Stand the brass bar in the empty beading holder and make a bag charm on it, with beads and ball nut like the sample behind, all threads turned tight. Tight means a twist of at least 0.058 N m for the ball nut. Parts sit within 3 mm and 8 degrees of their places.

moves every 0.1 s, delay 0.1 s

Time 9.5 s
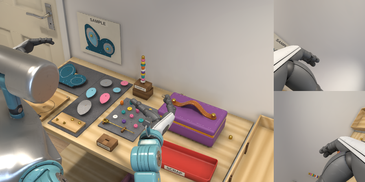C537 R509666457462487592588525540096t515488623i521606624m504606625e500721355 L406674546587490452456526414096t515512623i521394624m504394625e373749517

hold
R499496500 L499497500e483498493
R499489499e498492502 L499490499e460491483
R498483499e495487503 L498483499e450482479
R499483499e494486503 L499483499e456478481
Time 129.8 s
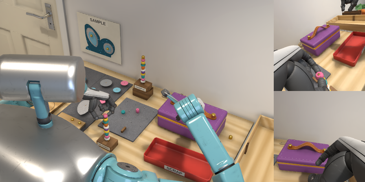C537 R538699477469587539579500562013t515527624i516567626m506544574e561695384 L469718495524591465416501445005t518468606i518440608m506456567e378716510

Lt500502500
Lt500503501i500498500
Lt500503500i500497500
hold
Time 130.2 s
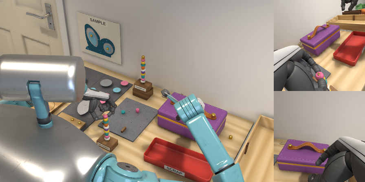C537 R538699477469587539579500562013t515527624i516567626m506544574e561695384 L469718495524591465416501445007t518470606i518438608m506456567e378717510

Li500497500m500500503
Rt500499500i500501500m500500501 Li500499499m500500505
Rt500492502i500510502m499499509 Lt500499500m500500505
Rt500479502i502523502m498512533 Lm500500504
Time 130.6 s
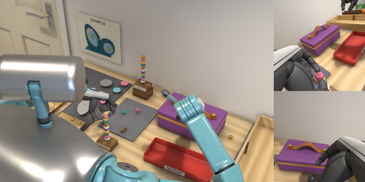C537 R538699477469587540579500562013t515527624i516567626m506544574e561695384 L469718495523591465416501445011t518472606i518435608m506456570e378717510

Rt500467500i505531500m497541548
Rt500472498i506525498m499555540
Rt500479496i506517496m502547519
Rm503529503
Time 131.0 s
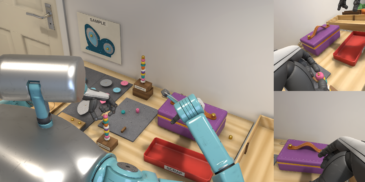C537 R538699477469587539579500562073t515498626i520597627m504576622e561695384 L469718495524591465416501445010t518471606i518435608m506456574e378717510

Rm502514500
Ri501504499
Rt500499500
hold
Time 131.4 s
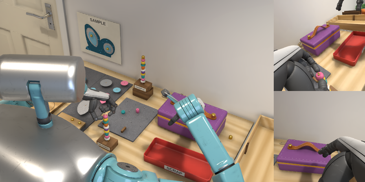C537 R538699477469587540579500562096t515488623i523602626m506605626e561695384 L469718495524591465416501445010t518471606i518435608m506456574e378717510

hold
hold
R506503502499499499500t500508502i500496501m500497500 L495499508
R512507505497499498500t500512502i500491501m500491500 L490497516
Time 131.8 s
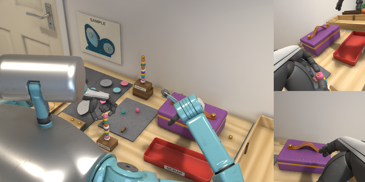C537 R538699477469587539579500562096t515487623i523605625m506606626e561695384 L469718495524591465416501445010t518471606i518435608m506456574e378717510

R518511508496498497500t500512501i501489500m500489499 L485495522500497500500
R524514510496497496500t500512500m500489500 L481492526499494500500
R529517511495497495500t500510500i500492499m500488500 L477489529499489499500
R531518513495497494500t500511500i500489500m500488500 L474487532499484498500
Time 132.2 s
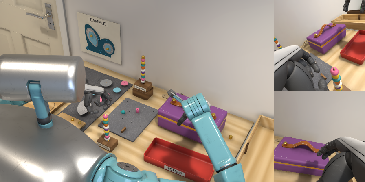C537 R546704480472590534577500564078t515501625i524593625m506595625e561695385 L463716504525590466419500442010t518471606i518435608m506456574e370714510

R532518514495497493500t500512500i500487500m500488500 L473486533499482498500
R534519514494496493500t500511500i500488500m500488500 L473486532499481499500
R535519514494496494500t500510500i500488500m500488500 L473486532499481499500
R534520514494496494500t500509500i500488500m500488500 L473486532499481498500
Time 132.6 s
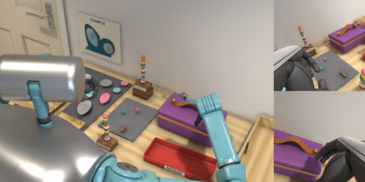C537 R560712485478594525573499568051t515514625i524580625m506581625e560696389 L452710518535589472436501423010t518471606i518435608m506456574e359709509

R533520514494496493500t500509500i500488500m500488500 L473486532499481498500
R534520514494497493500t500510500i500495500m500495500 L474486532499482499500
R533522513495497493500t500504500i500495500m500495500 L475487530499482499500
R532523513495497494500t500505500m500497500 L477488528499483499500
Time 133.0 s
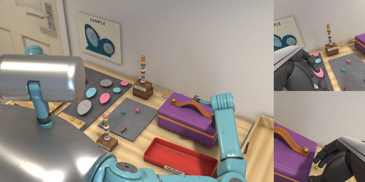C537 R575721491485598515569499573026t515525625i524566625m506567626e559697396 L441704532544588481459501409010t518471606i518435608m506456574e350704507

R531524513495497494500t500504498i500496499m500496499 L481490522499487499500
R530525513495497494500t500502500i500499500m500499500 L487493516500491499500
R527526511495497494500t500501500 L494497508
R523524510496497495500 L498499503500498500500
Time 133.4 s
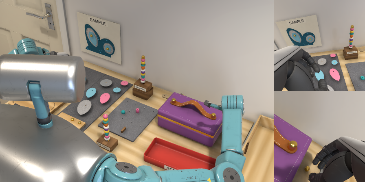C537 R589731496493600506565500576018t515530624i524563625m506564625e557697405 L433700542549587489478500402010t518471606i518435608m506456574e346701506

R519521508497498496500
R515517506498498497500
R510512504499499498500
R506508503499500498500
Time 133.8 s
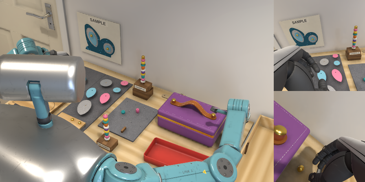C537 R598740499499600501562500579019t515530625i524564626m506564625e554697413 L433700543549587490480500402010t518471606i518435608m506456574e346701506

R503504502
hold
hold
hold
hold
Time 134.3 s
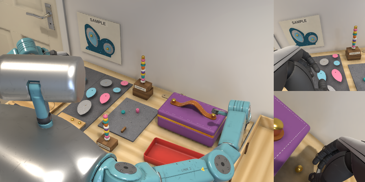C537 R599742500500600500562500579019t515530625i524564626m506564625e553697416 L433700542549587490480500402010t518471606i518435608m506456574e346701506

R494503503
R488507505
R485510506
R487510506
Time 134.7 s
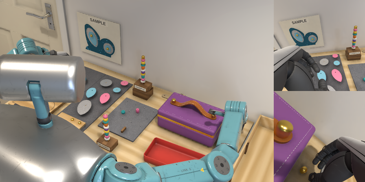C537 R596744501500600500562500579019t515530625i524564626m506564625e552698416 L433700542549587490480500402010t518471606i518435608m506456574e346701506

R492511504
R496513502
R499511500
R500508500
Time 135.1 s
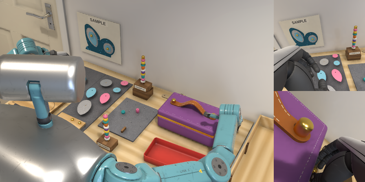C537 R593749503500600500562500579019t515530625i524564626m506564625e551701416 L433700542549587490480500402010t518471606i518435608m506456574e346701506

hold
R500502500
hold
Rt500505500i500495500m500495500
Rt500504499i500498499m500498499
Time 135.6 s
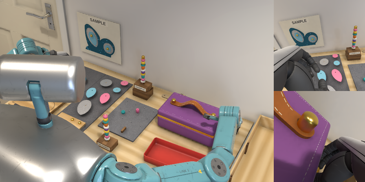C537 R593751502500600500562500579019t515530625i524564626m506564625e551702416 L433700542549587490480500402010t518471606i518435608m506456574e346701506

Rt501509498i499496499m500496499
Rt501510497i499495498m500496498
Ri499496499
Rt500504499
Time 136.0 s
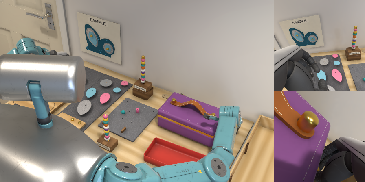C537 R593751502500600500562500579008t516537623i523559625m506560625e551702416 L433700542549587490480500402010t518471606i518435608m506456574e346701506

Rt500504499
hold
hold
R500496500t500505498
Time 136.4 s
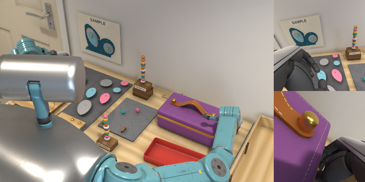C537 R593751502500600500562500579008t516536624i523559625m506560625e551702416 L433700542549587490480500402010t518471606i518435608m506456574e346701506

R500491500t500506498
R501483500m500497499e505490498
R501476500
R500469500
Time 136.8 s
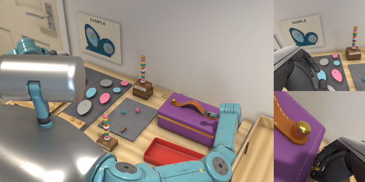C537 R593746502500600500562500579008t516537623i523559625m506560625e552700416 L433700542549587490480500402010t518471606i518435608m506456574e346701506

R498465500500499501500
R498458500
R497451500500499500500
R493448500500498500500
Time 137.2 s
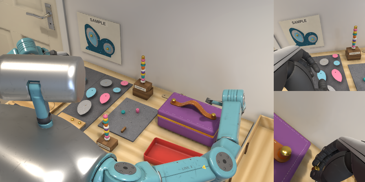C537 R593730503500600500561500579008t516537623i523559625m506560625e554694415 L433700542549587490480500402010t518471606i518435608m506456574e346701506

R488449500500496500500
R476455499500492500500
R464465499499488500500
R454480498499485500500e504497493
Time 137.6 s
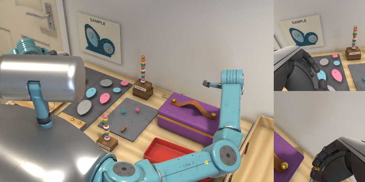C537 R585709502500600500554500584008t516537623i523559625m506560625e556686416 L433700542549587490480500402010t518471606i518435608m506456574e346701506

R449491498500484500500e503503491
R446499498500483501500e501508494
R445502499500482501500e500508497
R445503499500482501500
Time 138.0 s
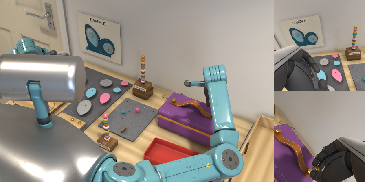C537 R563705501501600500532500595008t516537623i523559625m506560625e557687413 L433700542549587490480500402010t518471606i518435608m506456574e346700506

R445502498500482501500
R445502498499482501500
R445502499499483501500
R445502499500483501500 L500500500
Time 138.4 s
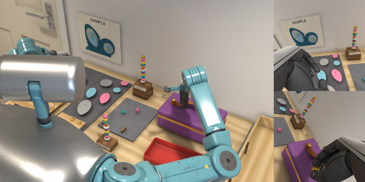C537 R540706501500600500507500600008t516537623i523559625m506560625e556690414 L433700542549587490480500402010t518471606i518435608m506456574e346701506

R445502498500482500500
R446502498500482500500
R446501499500483501500
R446501499500483501500
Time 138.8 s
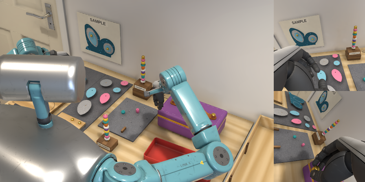C537 R516707500501600500481500598008t516537623i523559625m506560625e552693420 L433700542549587490480500402010t518471606i518435608m506456574e346701507

R445501498500482500500
R445501498500482500500
R446502498499483501500
R450501499500484501500
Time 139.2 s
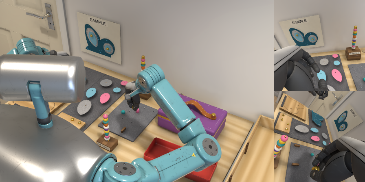C537 R493707499501600500456500590008t516537623i523559625m506560625e546694429 L433700542549587490480500402010t518471606i518435608m506456574e346701507

R456501499500486500500
R467501499500489500500
R478500499500493500500
R489500499500496501500e497497504
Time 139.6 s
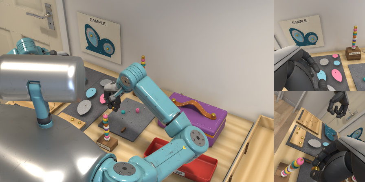C537 R476708499501600500440500580008t516537623i523559625m506560625e538694437 L433700542549587490480500402010t518471606i518435608m506456574e346701507

R496500500
hold
hold
hold
R496500496501500499500
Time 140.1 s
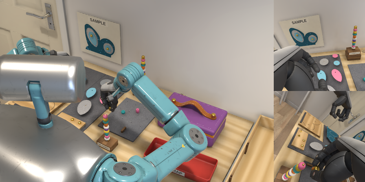C537 R474708499500600500438500579008t516537623i523559625m506560625e537694439 L433700542549587490480500402010t518471606i518435608m506456574e346701507

R491500492
R489501491501500499500
R490502492
R493502494
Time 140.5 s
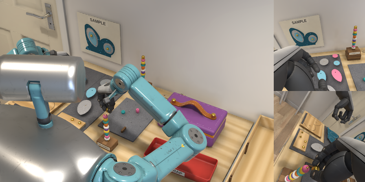C537 R471708496501600501438500579008t516537623i523559625m506560625e536694439 L433700542549587490480500402010t518471606i518435608m506456574e346701507

R496501496
R498501498
R499502499
R500503500
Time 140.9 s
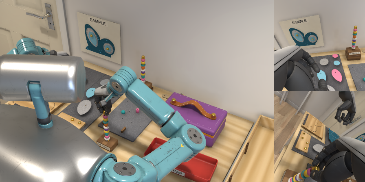C537 R469709495501600501438500579008t516537623i523559625m506560625e536694439 L433700542549587490480500402010t518471606i518435608m506456574e346701507

R500503500
R500503501
R500503500
R500502500
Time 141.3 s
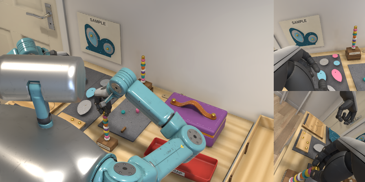C537 R469710495501600501438500579008t516537623i523559625m506560625e536695439 L433700542549587490480500402010t518471606i518435608m506456574e346701507

R500501500
hold
R500502500
hold
R500501500
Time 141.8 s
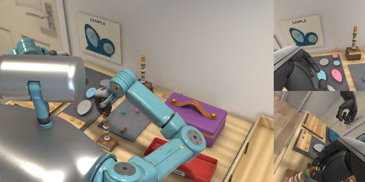C537 R469711495501600501438500579008t516537623i523559625m506560625e536696439 L433700542549587490480500402010t518471606i518435608m506456574e346701507

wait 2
R500500500500508499500
R500501500500518499500
R499501500500531500500
R499500500500542500500e495476511
